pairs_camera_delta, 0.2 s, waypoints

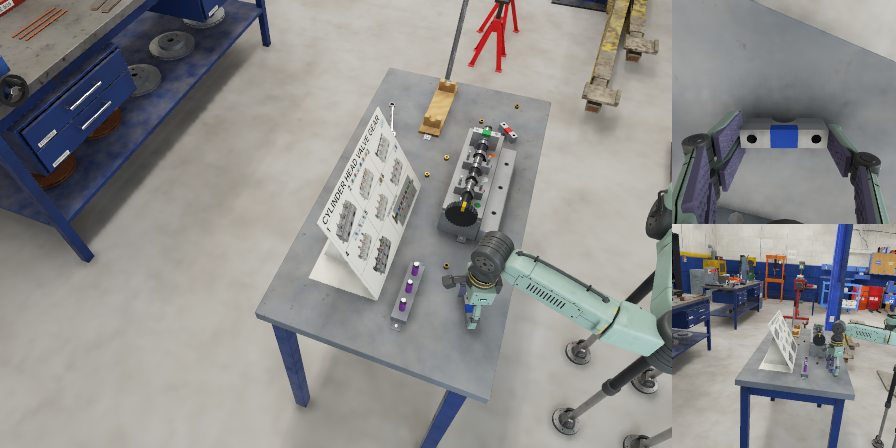R 330 208 1184, 3 61 79, -4 79 -61, 75. Base. Camera 1107, -3 -60 -80

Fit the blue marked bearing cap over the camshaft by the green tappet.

position x=+0 y=-12 z=-16 grip=-9 | base forward=+0 left=+0 turn_left=+0.0
